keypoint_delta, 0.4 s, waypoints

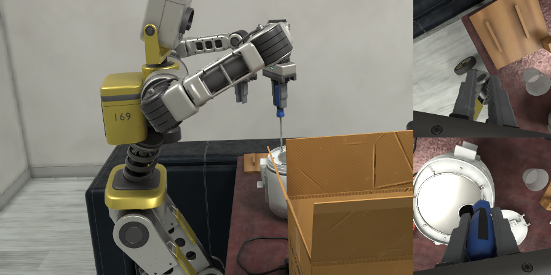R 180 493 1669, 0 100 1, -42 0 91, 24. L 84 574 2014, -1 100 0, 72 0 -70, 15. Base. Camera 817, -2 33 94, 100 7 0

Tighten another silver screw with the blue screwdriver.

R503500498500500537498500466 L499500500
